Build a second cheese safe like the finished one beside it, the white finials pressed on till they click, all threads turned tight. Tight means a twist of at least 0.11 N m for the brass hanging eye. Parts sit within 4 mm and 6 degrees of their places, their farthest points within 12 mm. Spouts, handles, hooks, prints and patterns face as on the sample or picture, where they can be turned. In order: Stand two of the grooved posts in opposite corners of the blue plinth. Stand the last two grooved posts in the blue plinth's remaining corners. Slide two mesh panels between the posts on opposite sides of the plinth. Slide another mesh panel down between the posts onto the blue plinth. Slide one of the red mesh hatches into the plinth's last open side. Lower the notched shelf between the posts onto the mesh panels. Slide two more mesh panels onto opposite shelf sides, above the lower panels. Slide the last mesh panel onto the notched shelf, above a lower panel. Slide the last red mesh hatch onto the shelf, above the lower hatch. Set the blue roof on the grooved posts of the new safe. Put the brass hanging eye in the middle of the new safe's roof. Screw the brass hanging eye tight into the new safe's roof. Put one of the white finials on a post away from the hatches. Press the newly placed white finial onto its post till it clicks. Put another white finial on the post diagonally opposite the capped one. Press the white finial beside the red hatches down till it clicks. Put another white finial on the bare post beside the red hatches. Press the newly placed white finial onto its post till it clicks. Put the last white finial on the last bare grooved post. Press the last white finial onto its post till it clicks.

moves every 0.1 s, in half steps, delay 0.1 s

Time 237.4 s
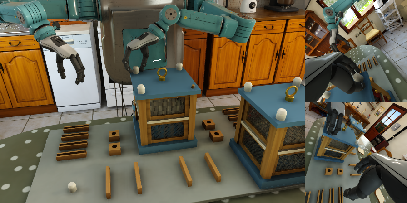C529 R431577437501600500586499449061t515509625i521584625m504584625e360533500 L483582465487599494590515541030t515476624i521431625m504431625e582552487

L500490500
L500484500
L498472501
L497462499
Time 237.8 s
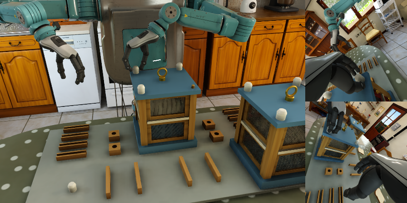C529 R431577437501600500586499449061t515509625i521584625m504584625e360533500 L483580465487599494590515541030t515476624i521431625m504431625e581551487

L489464493499500503500
L480474486
L479490487499500503500
L482504490499500503500
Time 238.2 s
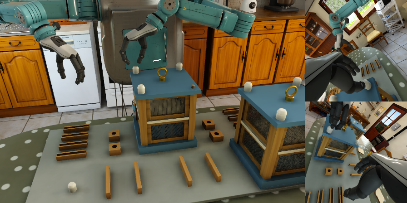C529 R431577437501600500586499449061t515509625i521584625m504584625e360533500 L480573463485599493590516541030t515476624i521431625m504431625e578547484

L490508494
hold
hold
L500506500
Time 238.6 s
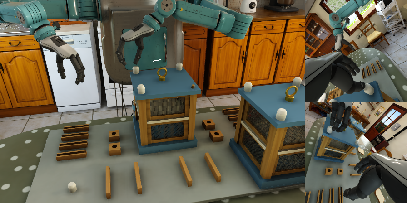C529 R431577437501600500586499449061t515509625i521584625m504584625e360533500 L478573462484599493590517541030t515476624i521431625m504431625e577548484

L502512499
L501518497
L501520497
L502524499
